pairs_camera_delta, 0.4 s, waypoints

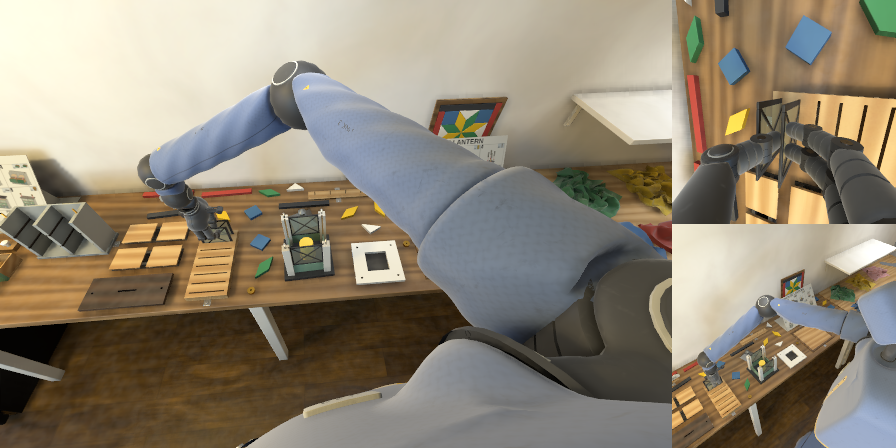R -449 17 1023, -3 37 93, 8 93 -37, 1, tips 0 -13 176, 15 11 178, -15 11 178. Base. Camera 908, 0 -64 -77

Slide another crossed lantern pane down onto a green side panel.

position x=+0 y=-16 z=-20 rotation rx=+0.2 ry=+0.4 rz=-0.4 grip=-1 thumb thumb_x=+0 thumb_y=+18 thumb_z=-9 index index_x=+0 index_y=-15 index_z=-6 middle middle_x=+0 middle_y=-14 middle_z=-7 | base forward=+0 left=+0 turn_left=+0.0
